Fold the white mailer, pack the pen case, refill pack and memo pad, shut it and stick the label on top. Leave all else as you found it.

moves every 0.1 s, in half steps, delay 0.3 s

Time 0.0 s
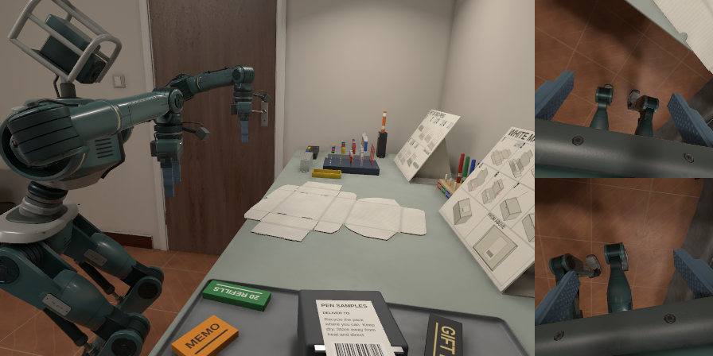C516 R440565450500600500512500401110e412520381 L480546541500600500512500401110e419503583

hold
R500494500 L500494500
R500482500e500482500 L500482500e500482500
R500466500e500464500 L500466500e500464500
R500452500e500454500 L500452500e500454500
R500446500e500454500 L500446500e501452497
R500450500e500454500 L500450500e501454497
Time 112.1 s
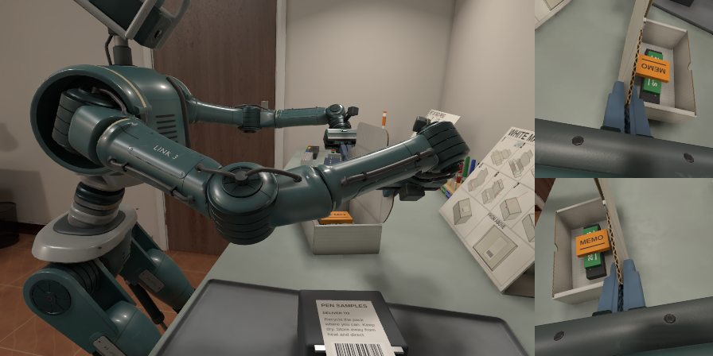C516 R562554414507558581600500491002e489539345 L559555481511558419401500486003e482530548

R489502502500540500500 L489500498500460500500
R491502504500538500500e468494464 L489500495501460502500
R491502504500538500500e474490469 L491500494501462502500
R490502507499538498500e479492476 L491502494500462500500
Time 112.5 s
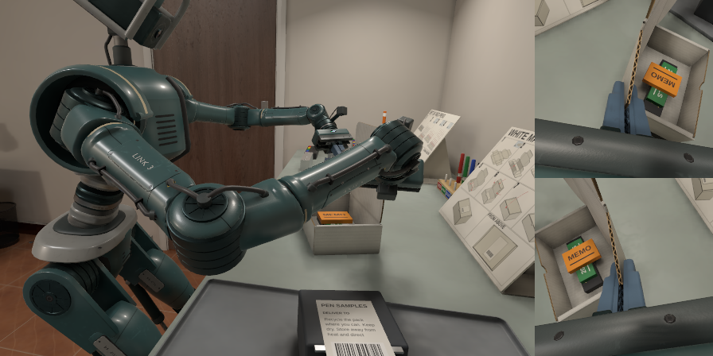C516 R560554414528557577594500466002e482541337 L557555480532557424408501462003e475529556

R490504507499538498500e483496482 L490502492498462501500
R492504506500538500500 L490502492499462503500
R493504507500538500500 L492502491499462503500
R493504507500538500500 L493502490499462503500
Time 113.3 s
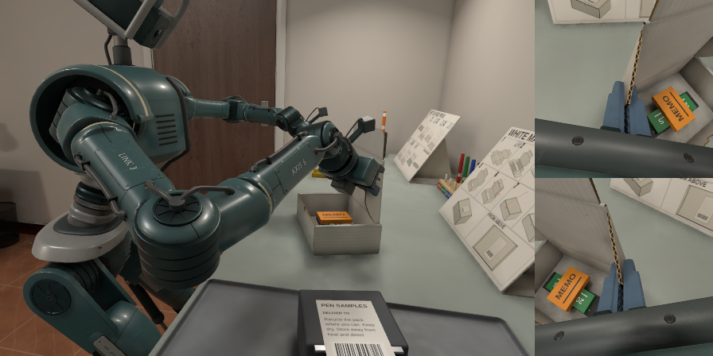C516 R556554417569556547557499418002e475542331 L553555477571555456447502416003e470524561

R496502512501538497500 L498502489498462501500
R496502512502538496500 L498504489497462499500
R493504512503538493500 L495504489498462497500
R493504512503536491500 L494506487497462495500
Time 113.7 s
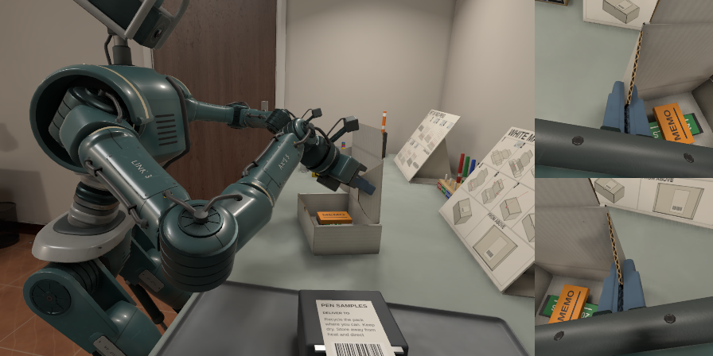C516 R554554418580554526531499405002e480547339 L552555475582553478473502404003e476529555

R493506512502534489500 L495506489495464493500
R491508511501528484500e511520541 L492510491497472488500
R487512509501522477500e501522526 L487512492496478481500
R482516505501512470500 L482516495496486473500
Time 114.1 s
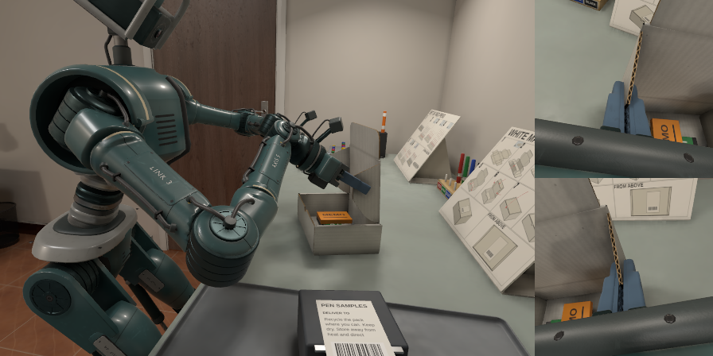C516 R553555420587549503504501400002e485553351 L551555473588548501501500400003e483534545

R478518503501504466500 L479520497497494468500e493532493
R478522503500500464500 L477522499498498465500e489530498
R479524502498500462500 L480524499498500465500
R481526501498500462500 L482526498500500464500
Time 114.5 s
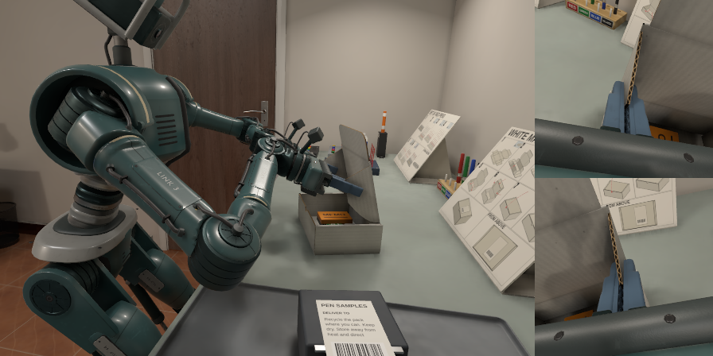C516 R549557421595529494492504400002e482559353 L547558472595528511512497401003e484541540

R484524501498500465500 L482526498499500467500
R489518502497500478500 L489518498498500479500
hold
L498504497
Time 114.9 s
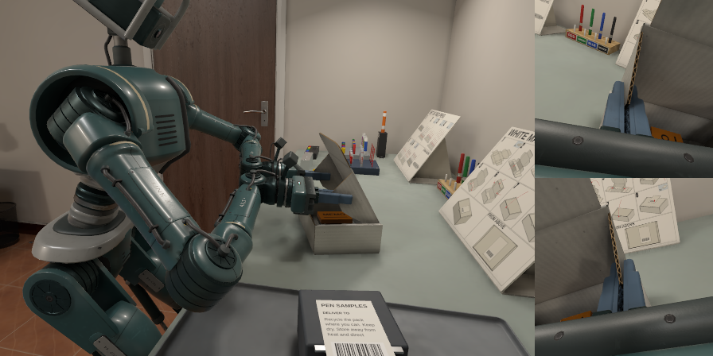C516 R545561421600502494494507400002e476565351 L543562472599501511511495401003e481548539

hold
R504504502497500502510
R505504507497500502509e509494506
R504502509497500499516 L499504498
R501500509
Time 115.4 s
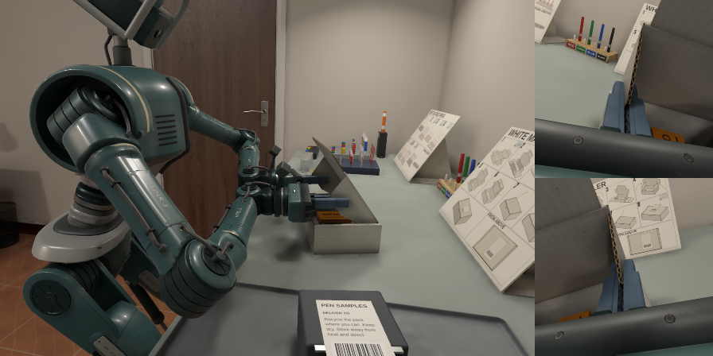C516 R544562421600498494494508400002e475565351 L542563472599497512511494401003e481550539

R494500509498502501507
R458490507
R422480503498500501500
R427472482491494504500e483494468
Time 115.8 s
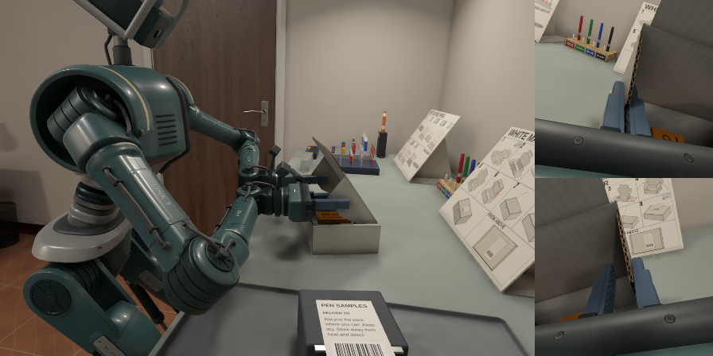C516 R544562423600498494494506400024e476565352 L542563472599498511511494401003e481549539

R459470458483492507505e487466439
R494470434476488511500e483440412
R514470425471486515503e477422402
R521466439469486514500e481420419
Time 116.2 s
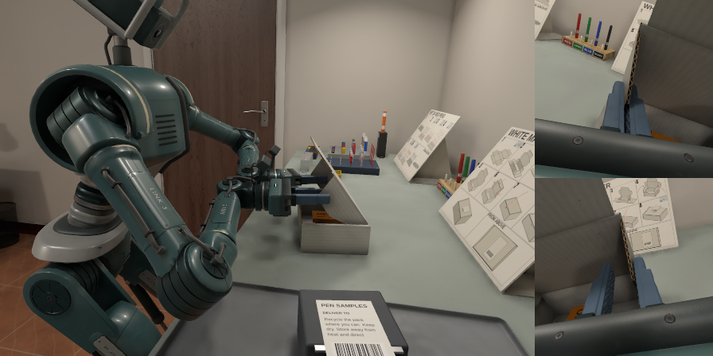C516 R531558421600500496496502400028e473564346 L542563471600498509509492401003e481549539

R522462454469488514500
R521462471467488515500
R525460476466490514500
R526456477466492514500
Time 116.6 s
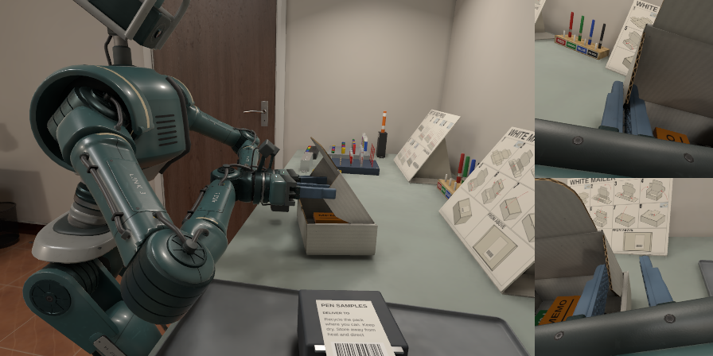C516 R534551410599510509510482402038e470549330 L541563468600498504504494400005e481549539

R526454477465492512503
R527450476463492513500
R529452478463492513496
R530450477464492510500
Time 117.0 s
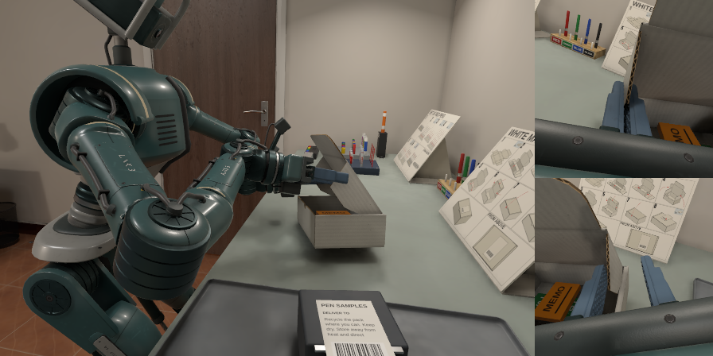C516 R538544411595524518526464411041e472538327 L541562467600498504504491400004e481549538

R530450480464492510500
R525454490464494510500e527444511
R520460501464494510500
R516464509462492512500
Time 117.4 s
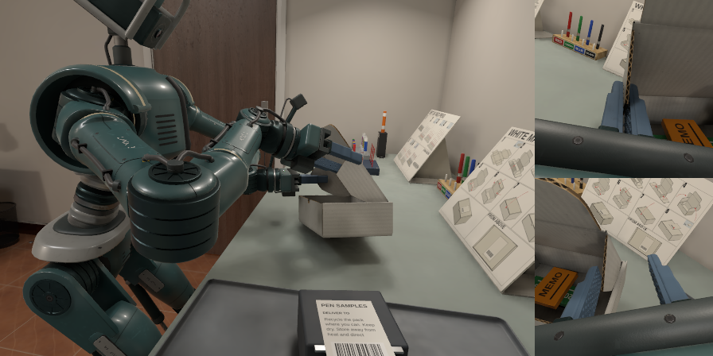C516 R542537413589538523542448426055e477528328 L541561467600498506506491401005e482550537

R515466514462490512500
R514466520464488510500
R514468524464488510500
R512470528464488510500
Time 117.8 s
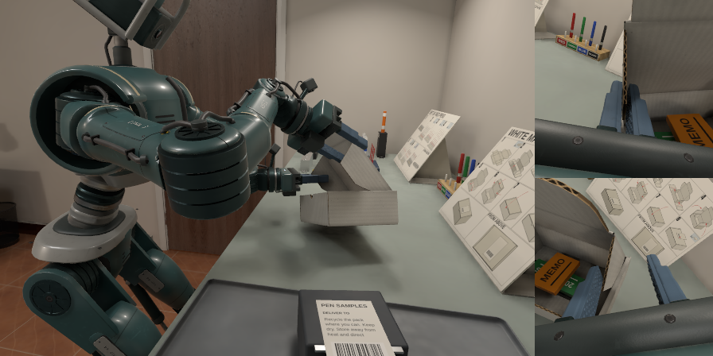C516 R544533419582553522555438444052e486519335 L542561469600498508508491401007e482550538

R510470532465486512500
R509472535466486514507
R509474542467484513500
R503490561469484511500
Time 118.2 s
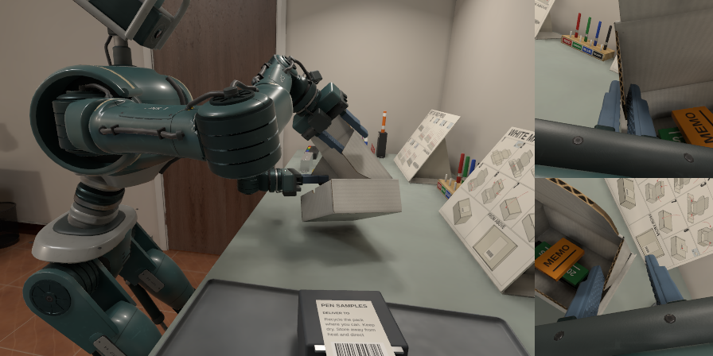C516 R546529426575565516566432466048e493511346 L542562471599499511510491401010e481550538

R493512582472486512510
R487524591476488511500e526476598
R482528583480490509491
R470526552489492505500
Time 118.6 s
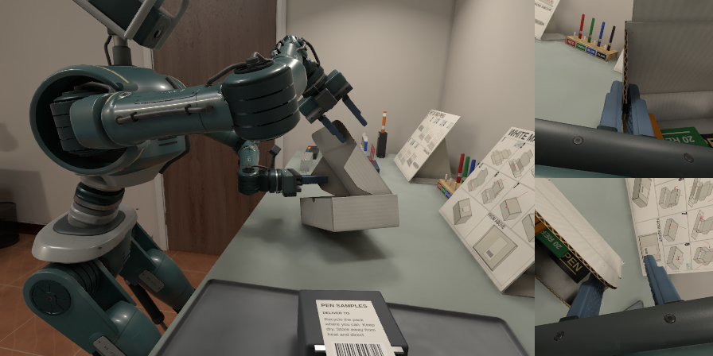C516 R547526436566574508575434491050e499504363 L542563472599499512511492401007e481550539

R464524518
R464528500
R472538498
R483544500
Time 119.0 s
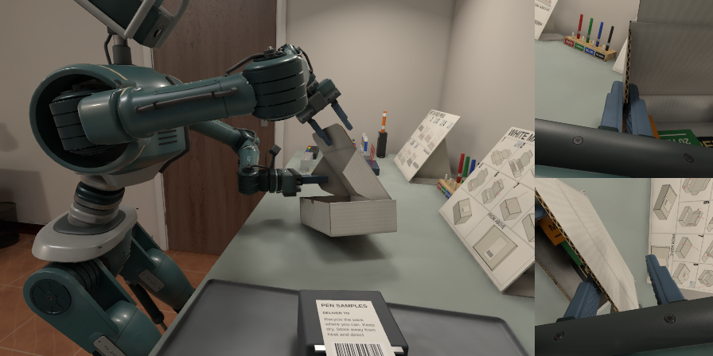C516 R541531450562579503579438504045e502502374 L542562471599498510510492401005e481549539

R493546500
R503548501
R510544500
R508526502
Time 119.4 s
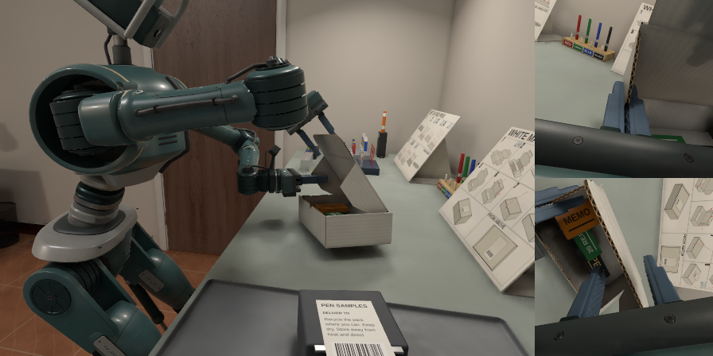C516 R536539450562579503579438503045e502507373 L542562471599498510510493401003e481549539

hold
R501502502
hold
hold
